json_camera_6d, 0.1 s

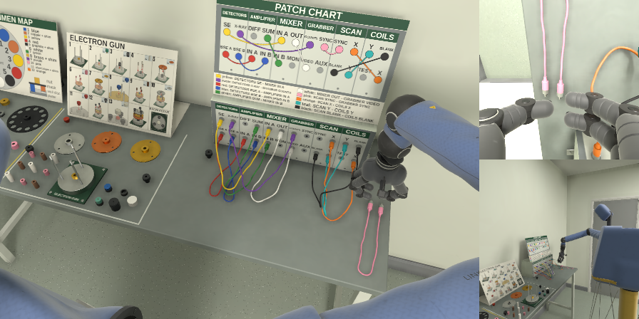R 395 103 1129, 12 54 83, -93 -23 28, 14, tips 0 -19 159, 15 17 160, -15 18 160. Base. Camera 1843, 0 -66 -75
{"arm": {"position": [0.395, 0.103, 1.129], "rotation": [-0.346, 0.806, -0.479, -0.931, -0.232, 0.282], "gripper": 0.014, "thumb": [0.000, -0.019, 0.159], "index": [0.015, 0.017, 0.160], "middle": [-0.015, 0.018, 0.160]}, "base": [0.000, 0.000, 0.000]}

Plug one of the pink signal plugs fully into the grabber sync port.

{"arm": {"position": [0.394, 0.131, 1.160], "rotation": [-0.343, 0.808, -0.479, -0.931, -0.224, 0.288], "gripper": 0.014, "thumb": [0.000, -0.019, 0.159], "index": [0.015, 0.017, 0.160], "middle": [-0.015, 0.018, 0.160]}, "base": [0.000, 0.000, 0.000]}
